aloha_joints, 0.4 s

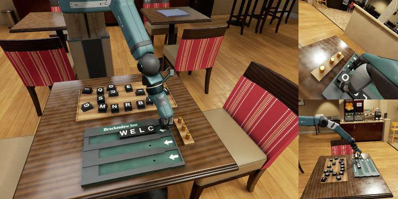R joints -17 88 47 17 19, 725 226 818, -18 15 -97, 98 2 -18, 22, tips 15 21 124, 15 71 126, 7 45 64. Torso joints 805. Camera 1182 -1 1328, -74 25 -62, 32 95 1
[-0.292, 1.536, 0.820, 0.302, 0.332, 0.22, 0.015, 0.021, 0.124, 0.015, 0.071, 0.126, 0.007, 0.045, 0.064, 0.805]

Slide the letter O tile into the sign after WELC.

[-0.292, 1.616, 0.688, 0.377, 0.314, 0.07, 0.015, 0.028, 0.123, 0.016, 0.064, 0.125, 0.007, 0.045, 0.064, 0.805]
